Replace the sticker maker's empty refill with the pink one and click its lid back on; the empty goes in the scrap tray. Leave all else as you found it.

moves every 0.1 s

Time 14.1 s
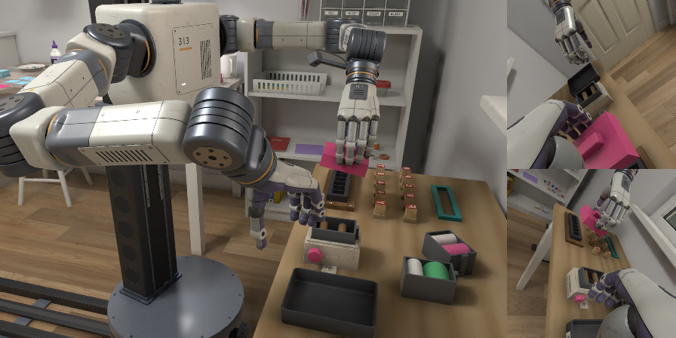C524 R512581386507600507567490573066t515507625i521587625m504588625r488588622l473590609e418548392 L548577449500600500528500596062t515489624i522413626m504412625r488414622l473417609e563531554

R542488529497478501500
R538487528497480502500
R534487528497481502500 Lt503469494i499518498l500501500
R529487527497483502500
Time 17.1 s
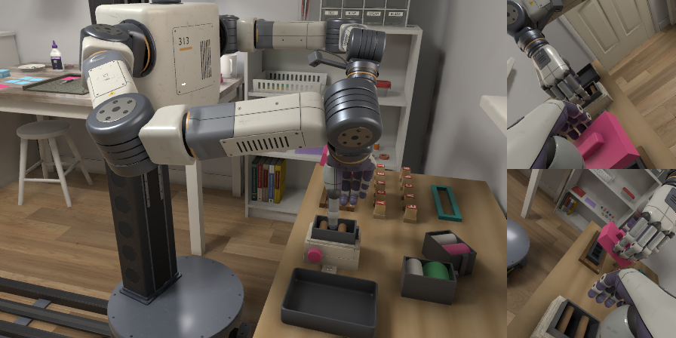C524 R535587406500600500528500596066t515507625i521587625m504588625r488588622l473590609e454551398 L548577450500600500528500596062t516489624i521413625m504413625r488414622l473417609e563531554

R500522500
R500517500t500504500i500495500m500495500r500495500l500495500
R500510500
Ri500495500m500495500r500495500l500496500
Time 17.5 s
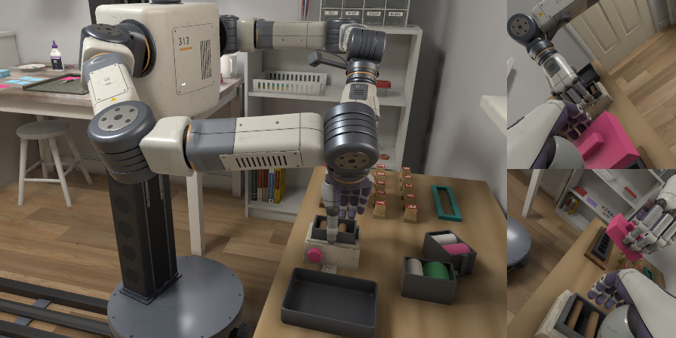C524 R535594406500600501527499596059t515509625i521583625m504584625r488584622l473585609e454553399 L548577449500600500528500596062t516489624i521413625m504413625r488414622l473417609e563531554

R500502500t500504500i500495500m500495500r500495500l499495500
Ri500495500m500495500r500495500l500495500
Rt500504500i500495500m500495500r500495500l500495500
Rt500504500i500495500m500495500r500495500l500495500
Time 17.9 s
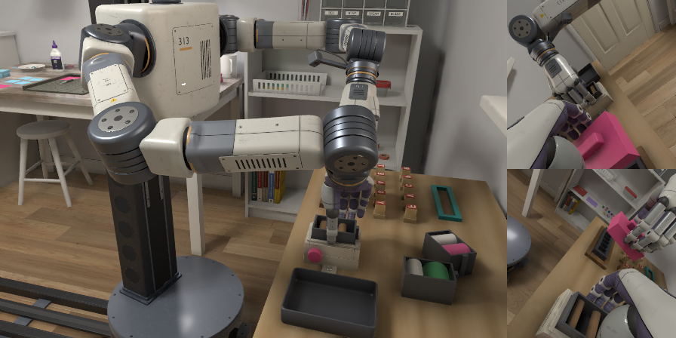C524 R535595406500600501527499596050t515513625i521577625m504578625r488578622l473580609e454554399 L548577449500600500528500596062t516489624i521413625m504413625r488414622l473417609e563531554

Rt500504500i500495500m500495500r500495500l500495500
Rt500499500i500495500m500495500r500495500l500495500
Rt500506499i500497499m500499499r500495500l500496500
R500495500t501520497i500493499m500497499
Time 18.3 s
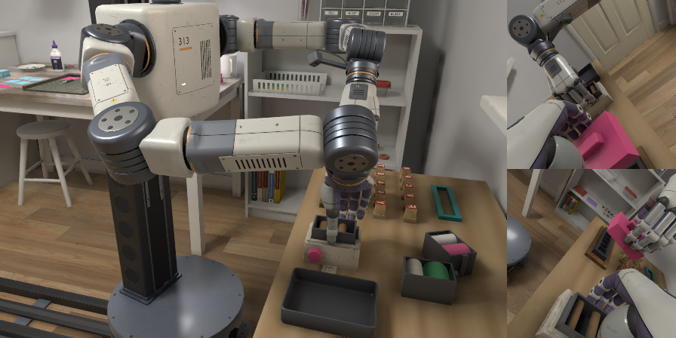C524 R535594406500600501527499596046t515513625i521573625m504573625r488573622l472573609e454554399 L548577449500600500528500596062t516489624i521413625m504413625r488414622l473417609e563531554

R500488500t502532493i500488497m500495498r500497499
R500479499t502533492i500485497m500493498r500495499
R500471499t502533491i499482496m500490498l500497500
R497474488500502500500
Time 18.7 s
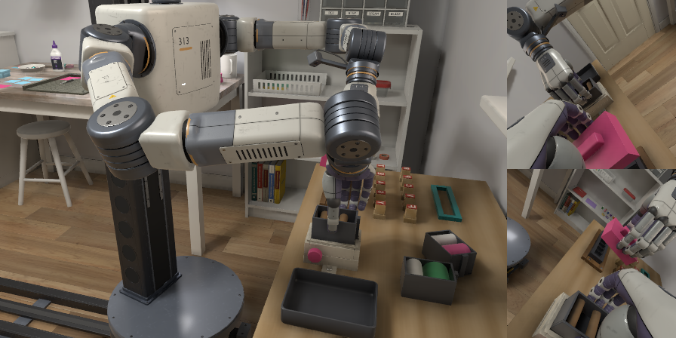C524 R535588406500600501527499596042t516517624i521574625m504574625r487573622l472572609e455551398 L548577449500600500528500596062t516489624i521413625m504413625r488414622l473417609e563531554

R494485470500505500500
R490498453500508500500 Lt499469494l500501500
R489505445500509500500
R489507445499509500500
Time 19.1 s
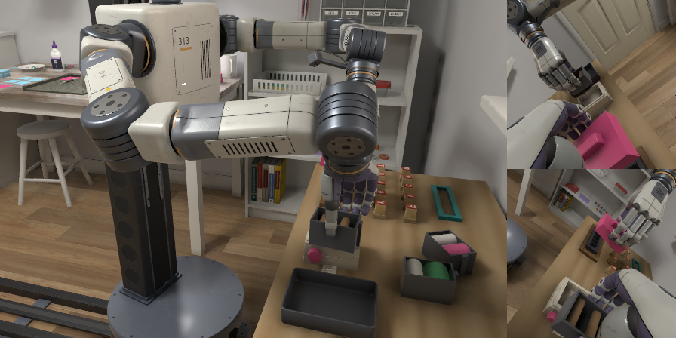C524 R532585392500600501535499594042t516517624i520574625m504574626r487573622l472569609e453548397 L548577449500600500528500596062t515489624i521413625m504413625r488414622l473418609e563531554

R490507449499508500500
R492505457499507500500t500532491m501490497
R494504468500505500500
R497502480500504500500
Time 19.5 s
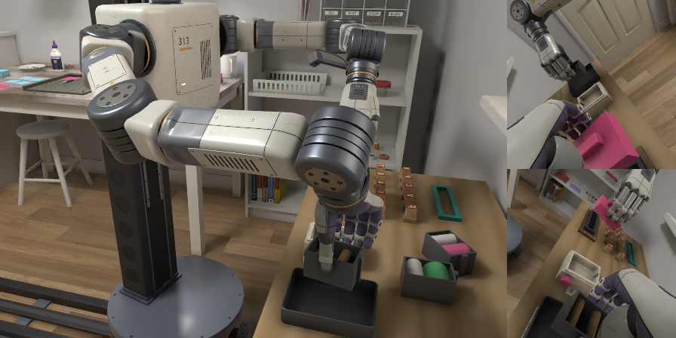C524 R529587376500600501543499590042t516517624i520574625m504574626r487573622l472569609e457545398 L548577450500600500528500596062t514489624i521413625m504413625r488414622l473418609e563531554

R499501491
hold
R500500500 Lt502469494i499518499l500499500
Rt499532491
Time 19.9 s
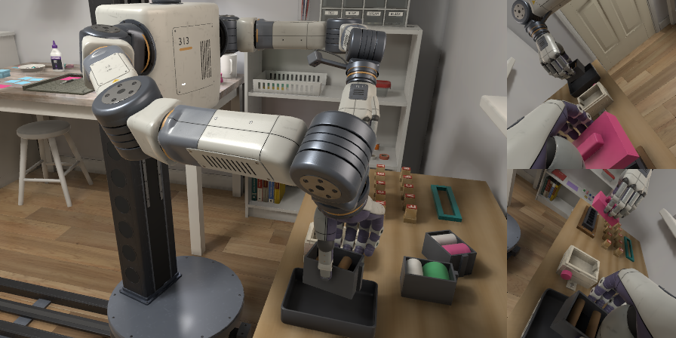C524 R528587373500600501545499589042t516517624i520574625m504574625r487573622l472569609e458544398 L548577449500600500528500596062t514489624i521413625m504413625r488414622l473418609e563531554

R500502500
R500508501
R500517502499500499500
R500524502
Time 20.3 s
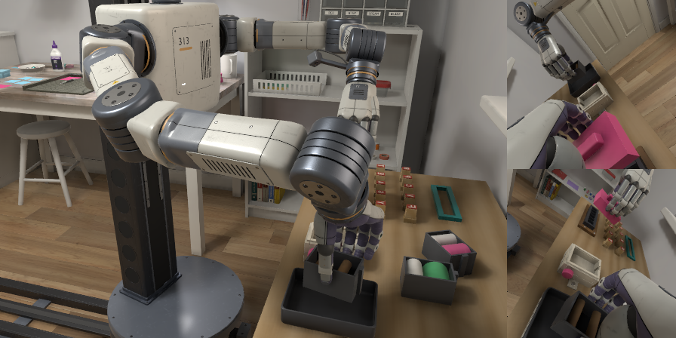C524 R528590373501600500545500589042t516517624i520574625m504574626r487573622l472569609e457545398 L548577450500600500528500596062t515489624i521413625m504413625r488414622l473417609e563531554

R500526501500500499500
R500522500
R500516500t499525494i500486497m500493498r501495499
R500508500t499508499i500495499m500497499r500498500
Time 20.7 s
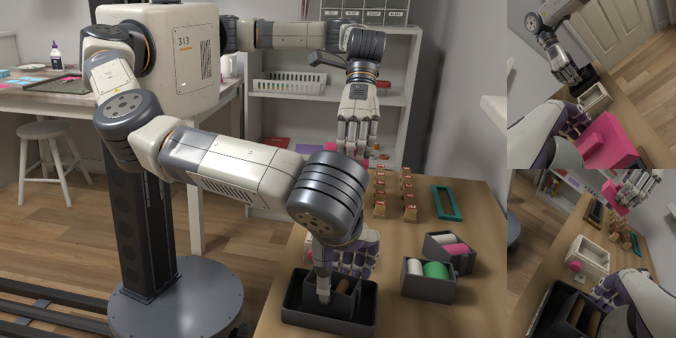C524 R528598373501600500545499589042t516517624i520574625m504574626r487573622l472569609e457549399 L548577449500600500528500596062t515489624i521413625m504413625r488414622l473417609e563531554

R500503500t500499500i500501500m500501500r500501500l500501500
Rt500497500i500503500m500503500r500503500l500504500
Rt500496500i500505500m500505500r500506500l500506500
Rt500492500i500511500m500511500r500511499l500516500
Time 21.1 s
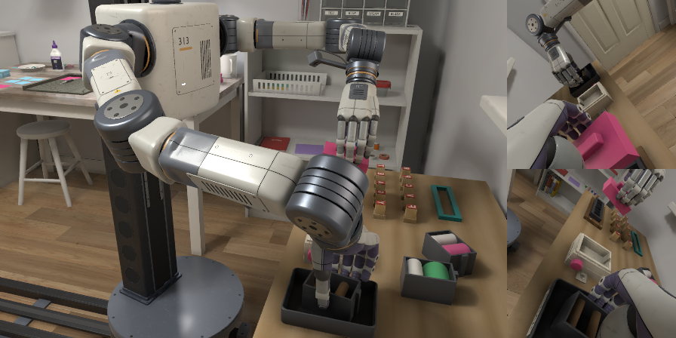C524 R528599373502600500545499589049t515513625i520577625m504577626r487577622l472573609e457549399 L548577449500600500528500596062t515489624i521413625m504413625r488414622l473417609e563531554

Rt500495500i500508500m500508500
Rt500498500
Rr500501500
R500494500t500501500
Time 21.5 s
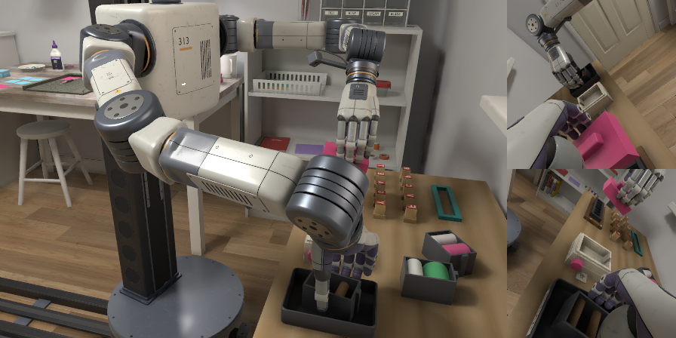C524 R528599373501600500545499589062t515508625i521585625m504585626r487585621l472587609e457549399 L548577450500600500528500596062t515489624i521413625m504413625r488414622l473417609e563531554

R500484500i500499500
R505473503500503500500t500498500i500502500m500503500r500503500l501500500
R514465508500508500500
R529470515500515500500
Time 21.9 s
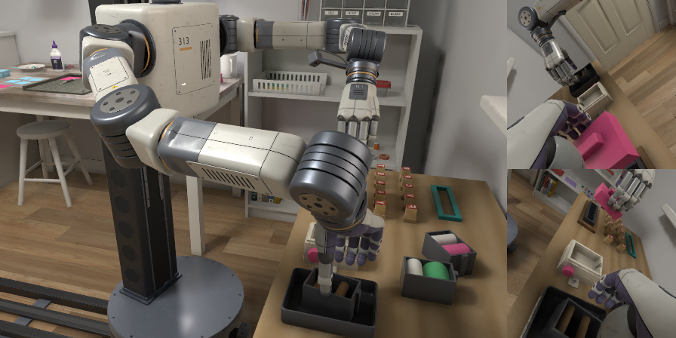C524 R530591374501600500549499587064t515507625i521586626m504587626r487587622l473587609e457546398 L548577449500600500528500596062t515489624i521413625m504413625r488414622l473417609e563531554

R543483522500522500500l500501500
R554497528500527500500
R558503531500529500500l500501500
R558504531500530500500l500502500
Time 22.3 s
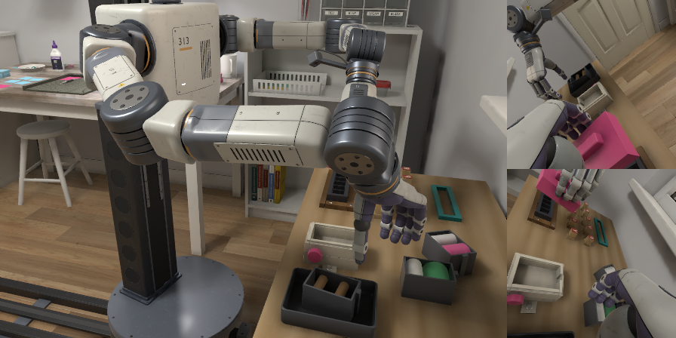C524 R548587383501600500573500568066t515507625i521587625m504588625r487588621l473588609e461546400 L548577449500600500528500596062t515489624i521413625m504413625r488414622l473417609e563531554

R558503531500530500500
R556503530500529500500
R554503528500527500500
R545503524500523500500
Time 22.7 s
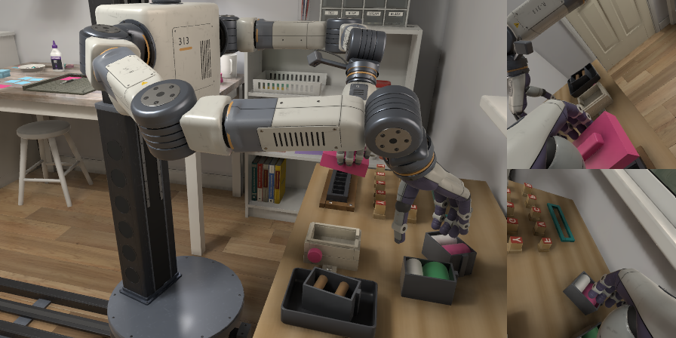C524 R569588394500600500593500537066t515507625i521587625m504588625r487588621l473590609e470546405 L548577449500600500528500596062t515489624i521413625m504413625r488414622l473417609e563531554

R534502518500518500500
R520501511500511499500
R510500504
R503501500
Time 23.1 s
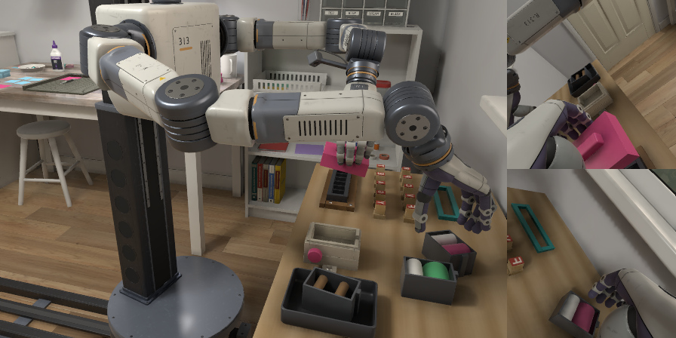C524 R579589399500600500598500520066t515507625i521587625m504588625r487588621l473590609e476545410 L548577450500600500528500596062t515489624i521413625m504413625r488414622l473417609e563531554

hold
hold
hold
hold
R504505501
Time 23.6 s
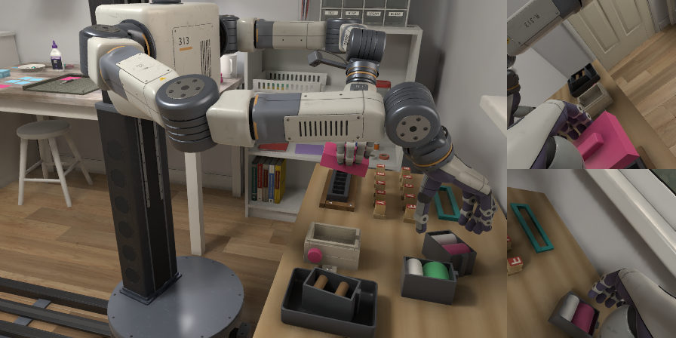C524 R579589399500600500598499520066t515507625i521587625m504588625r487588621l473590609e476545410 L548577450500600500528500596062t515489624i521413625m504413625r488414622l473417609e563531554

R509511503500499501500
R514519504
R514523503499499501500
R510523502
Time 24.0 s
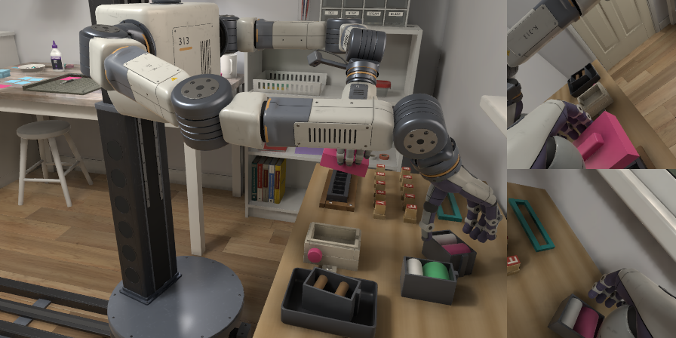C524 R583595400499600500598501521066t515507625i521587625m504588625r487588621l473590609e482547415 L548577450500600500528500596062t515489624i521413625m504413625r488414622l473417609e563531554

R504518501t500504500i500496500m500495500r500495500l500496500
R500511500
R500506500t500504500i500496500m500495500r500495500l499496500
Rt500504500i501495500m500495500r500495500l499496500
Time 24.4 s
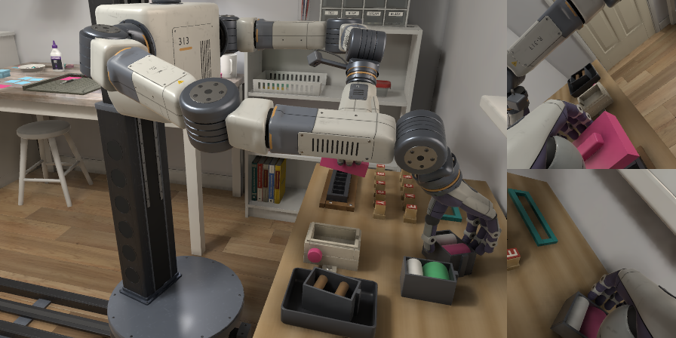C524 R584600400499600500598501522059t515510625i520583625m504583626r487584621l473585609e484548417 L548577449500600500528500596062t515489624i521413625m504413625r488414622l473417609e563531554

Rt500504500m500495500r500495500l500495500
R500500500t500504500i500495500m500495500r500495500l500496500
Rt500504500i500495500m500495500r500495500l500496500
Rt500504500i500495500m500494500r500495500l500496500
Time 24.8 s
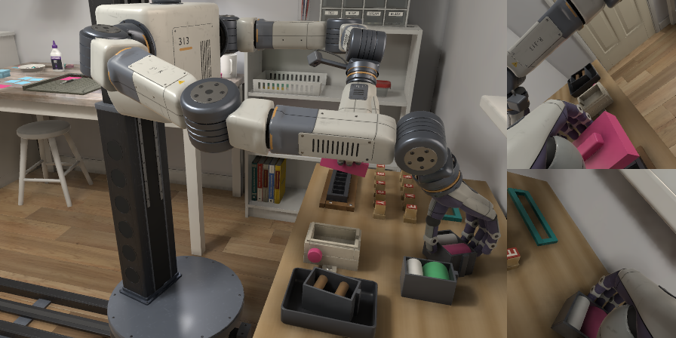C524 R584600401499600500598501522048t516514625i521578626m504577626r487578622l472580609e484548417 L548577449500600500528500596062t515489624i521413625m504413625r488414622l473417609e563531554

Rt499504500i500495500m500494500r500495500l500496500
Rt500506499i500497499m500499499r500495500l500494500
R500495500500499500500t501519496i500492498m500497498
R500485500500497500500t502531493i499487497m500494498
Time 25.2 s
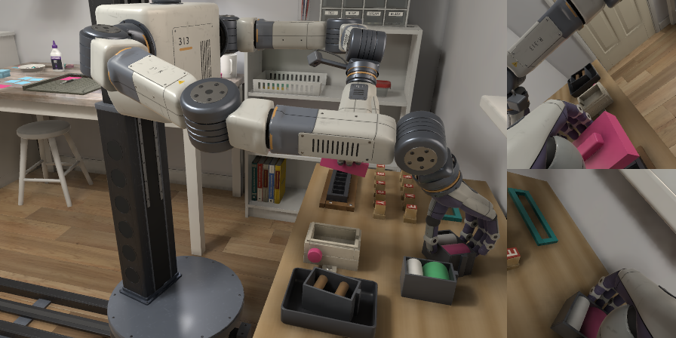C524 R584600400499600500598501522044t516516624i521574625m504574625r487573622l472573609e484548417 L548577449500600500528500596062t515489624i521413625m504413625r488414622l473417609e563531554

R498471500500494500500t502532492i499485497m500492498r501495499
R496457501500491499500t501532491i499482496m501490497l500498500
R483457502500484498500
R463470503500474497500
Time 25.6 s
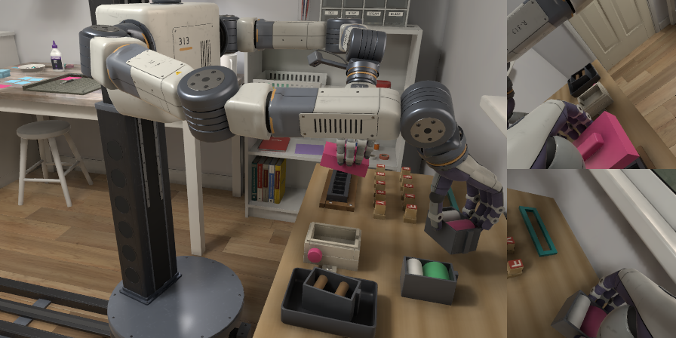C524 R583589401500600499595500530042t517518624i520575625m504574625r487573622l472571609e483543415 L548577449500600500528500596062t515489624i521413625m504413625r488414622l473417609e563531554

R445488504500467497500
R437497505500463497500
R436500506501462497500
R436501506502462497500
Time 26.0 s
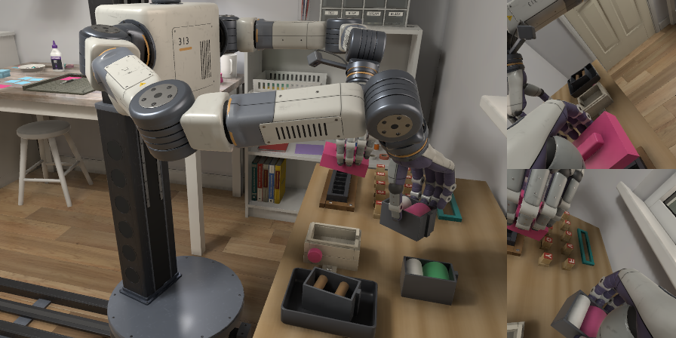C524 R561583403505600500571497570042t517518624i520575625m504574625r487573622l472570609e467547403 L547577449500600500528500596062t515489624i521413625m504413625r488414622l473417609e563531554

R439501506502464497500
R443501505502467497500
R454501504502473498500t499531491
R466501503502480499500
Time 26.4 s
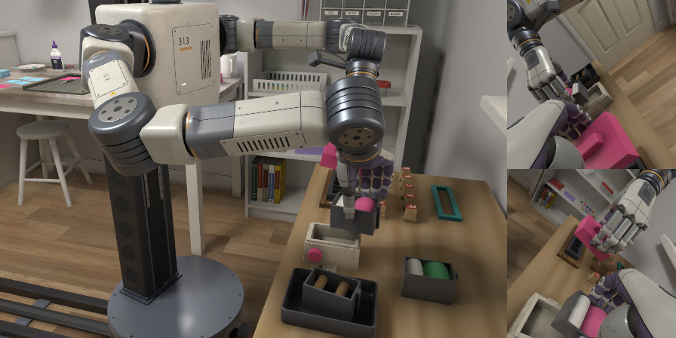C524 R541583405509600504536493593042t517518624i520575625m504574625r487573622l472570609e454550398 L547577449500600500528500596062t515489624i521413625m504413625r488414622l473417609e563531554

R479501502502487500500
hold
hold
hold
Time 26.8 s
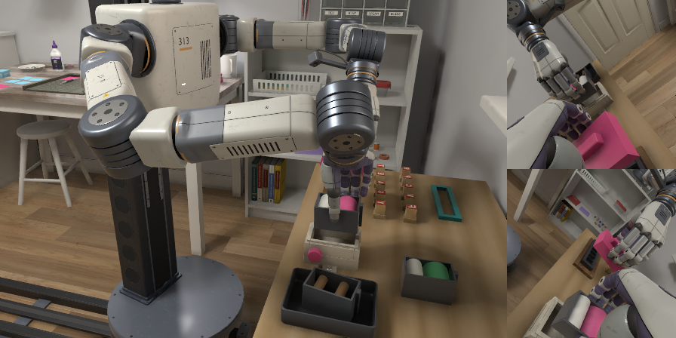C524 R535584406508599507525491596042t516518624i520575625m504574625r487573622l472570609e452551397 L548577449500600500528500596062t515489624i521413625m504413625r488414622l473417609e563531554

hold
R499502501499499499500
R498505500498498498500
R497507500498497498500
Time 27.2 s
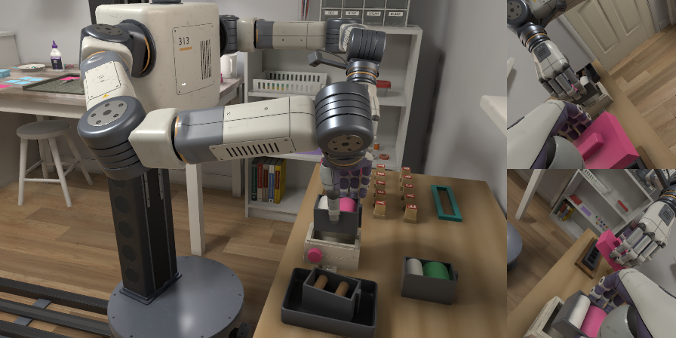C524 R535585406510599506523492597042t516518624i520575625m504574625r487573622l472570609e452551397 L548577449500600500528500596062t515489624i521413625m504413625r488414622l473417609e563531554

R497506500498497498500
R498507500
R499507500
R500507500
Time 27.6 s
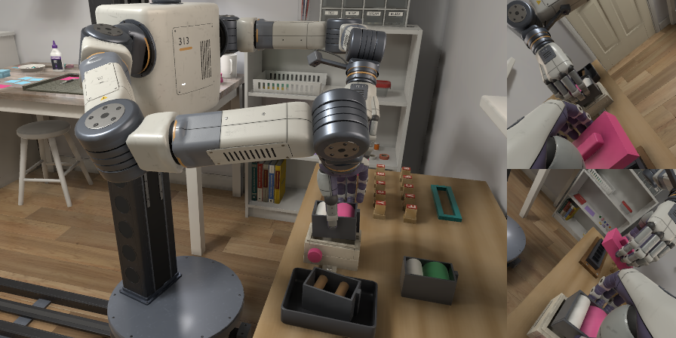C524 R534587406511599505521493598042t516518624i520575625m504574625r487573622l472570609e451552397 L548577449500600500528500596062t515489624i521413625m504413625r488414622l473417609e563531554

R500504500
R498502499
R497501498
R496501498t498531491i500482496m500490498r500494498
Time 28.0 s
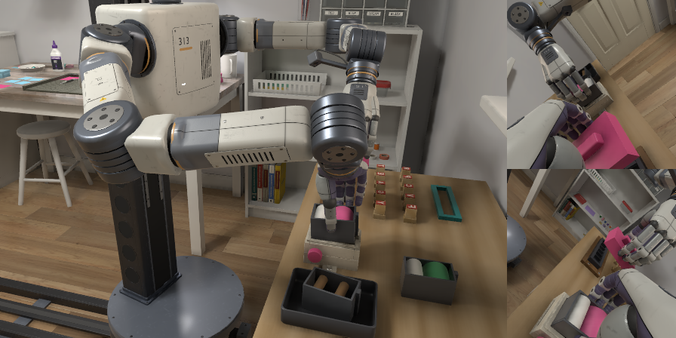C524 R534588405511599505521493598042t516518624i520575625m504574625r487573622l472570609e450553397 L548577449500600500528500596062t515489624i521413625m504413625r488414622l473417609e563531554

hold
R499503500499500501500
R500506500498500502500
R502510501497500504500
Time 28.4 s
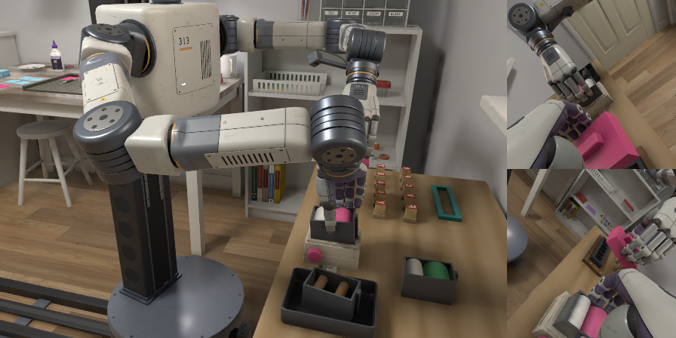C524 R534590405510599503521495598042t516518624i521575625m504575626r487574621l472570609e450553397 L548577450500600500528500596062t515489624i521413625m504413625r488414622l473417609e563531554

R503512502496500505500
R503512503495500506500
R503511503496499505500
R502507502
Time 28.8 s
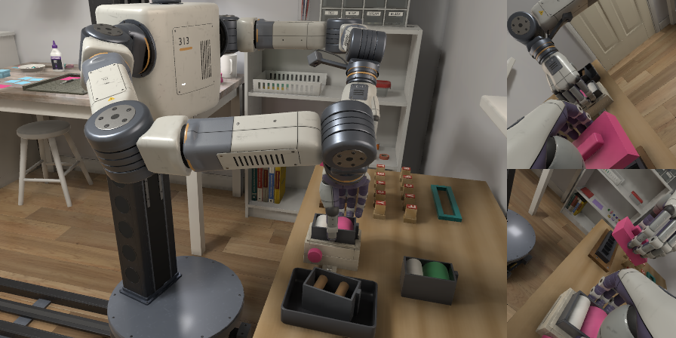C524 R535594406503600498521501598042t515517624i521575625m504574626r487574621l472570609e453553398 L548577449500600500528500596062t515489624i521413625m504413625r488414622l473417609e563531554

R501505501499500501500 Lt503469494i500518499r499504499l500501500
hold
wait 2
Rt499524495i500487498m500493499r501496499 Lt500468494r500504500l499499500
R500500500t500508499i500496500m500498500r500499500
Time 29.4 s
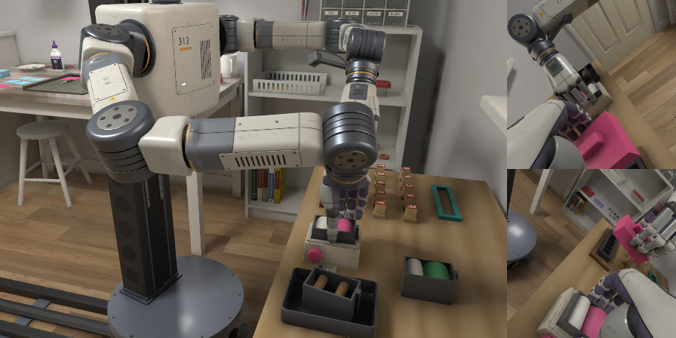C524 R535594406502600498521501598043t515517624i521574625m504574626r487573621l472570609e454553398 L548577449500600500528500596062t516489624i521413625m504413625r487415621l473418609e563531554

Rt500499500i500501500m500501500r500501500l500501500
R500499500t500497500i500503500m500503500r500503500l500504500
R500490500t500496500i500505500m500505500r500505500l500506500
R498479499t500490500i500512500m500512500r500511500l501514500
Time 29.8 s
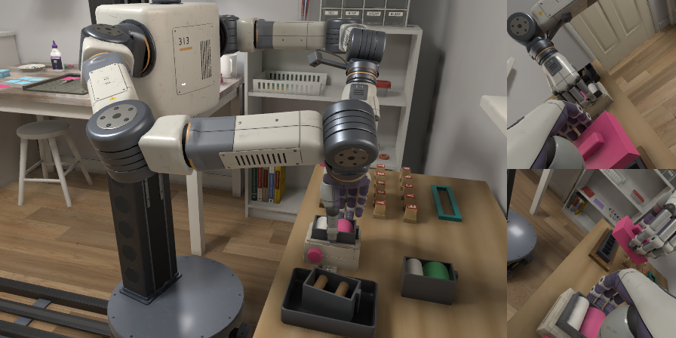C524 R535593406502600498521502598052t515512625i521579625m503579626r487578622l472575610e454553398 L548577449500600500528500596062t516489624i521413625m504413625r487415621l472417609e563531554

R489468497t500493500i500508500m500509500
R476465494t500497500 L500500499
R460472489501500501500m501500500l500504500 L498500492500501499500t499468493r501504500
R447483486t500501500r501500500 L495500483499501498500
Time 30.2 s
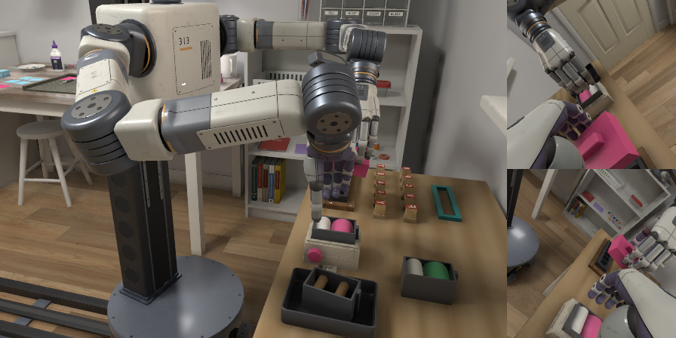C524 R525581404502600498521501598063t515507625i521586625m504586626r487586622l473588610e447548395 L547577448501600499528500596062t515489624i521413625m504413625r487415621l472417609e563531553

R439491484t500501500 L491501470498501497500
R437493484501500501500 L488502460497500497500
R440492485 L486502452496500496500e486500458
R444494486502500502500e451495498 L485502448496501495500e481498455
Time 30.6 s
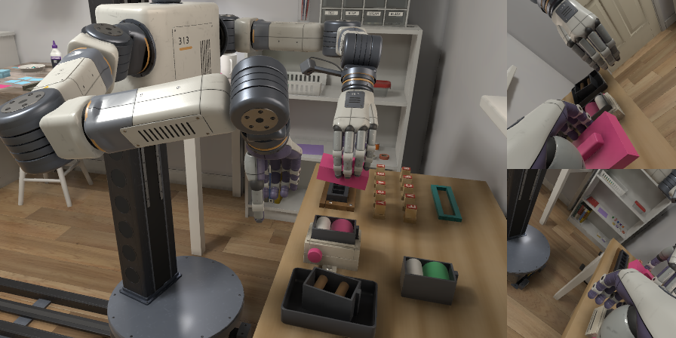C524 R505579399502600499521501598063t515508625i521586625m504585626r488586622l473588610e426546391 L544578435504600496529502596062t515489624i521413625m504413625r487415621l472417609e560532541

R456495489 L485502446496501495500e478500453
R468497492 L485503447495501495500e475502454
R484497495 L487502450495500495500e474502458
L488504456496501495500e474502462
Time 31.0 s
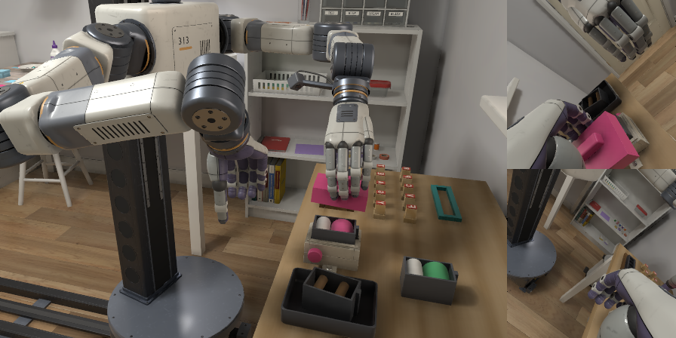C524 R491577395500600500521500598063t515508625i521586625m504585626r488586622l473588610e414545391 L538579414511599490530506595062t515489624i521413625m504413625r487415621l472417609e550532524

L492507469
L495511482498500498500
L499509493
hold
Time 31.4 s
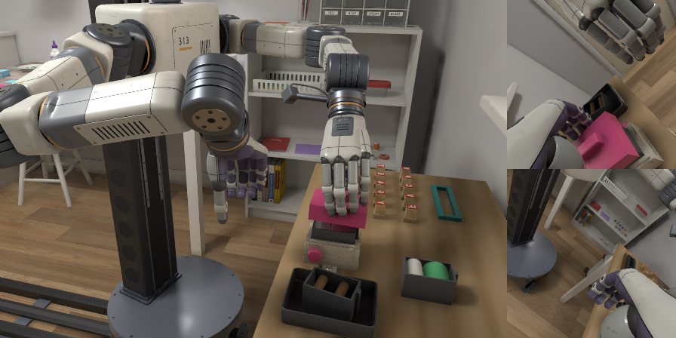C524 R491577395500600500521500598063t515508625i521586625m504585626r488586622l473588610e414545391 L536582407513598489531507595062t515489624i521413625m504413625r487415621l472417609e545534516

L500500500
hold
hold
L499504501
L498509501
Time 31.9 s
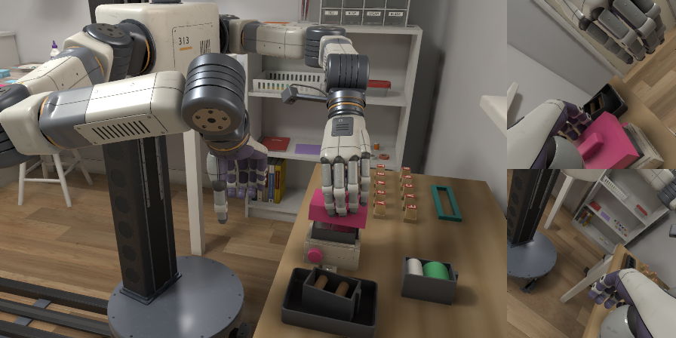C524 R491577395500600500521500598063t515508625i521586625m504585626r488586622l473588610e414545391 L536582407513598488531507595062t515489624i521413625m504413625r487415621l472417609e545534516

L498514501
L500516500
L500516500
L500514500
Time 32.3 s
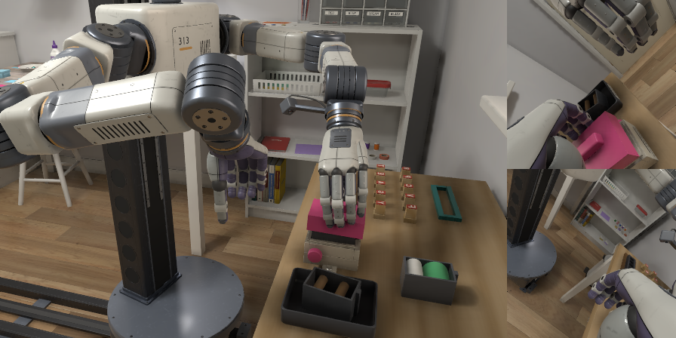C524 R491577395500600500521500598063t515508625i521586625m504585626r488586622l473588610e414545391 L536588407513598488531507595062t515489624i521413625m504413625r487415621l472417609e545537516

L499510500
L500506500t501469494r500504500
L499503499
L497502499
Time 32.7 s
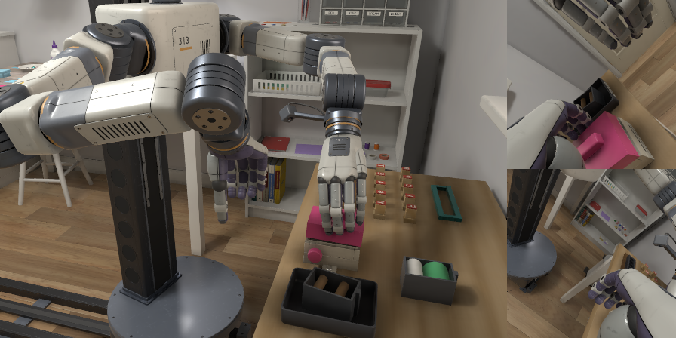C524 R491577395500600500521500598063t515508625i521586625m504585626r488586622l473588610e414545391 L536591407513598488531507595062t515489624i521413625m504413625r487415621l472417609e544539516

L496501498500500499500
L497501498501500498500
L498502498502500497500
L498502499503500497500
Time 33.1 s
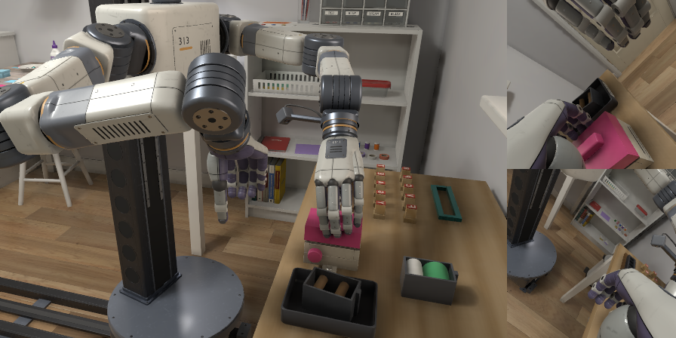C524 R491577395500600500521500598063t515508625i521586625m504585626r488586622l473588610e414545391 L535591406515598489531505595062t515489624i521413625m504413625r487415621l472417609e543538515

L499503499502500497500
L500503500
L501506500501500499500
L501509500
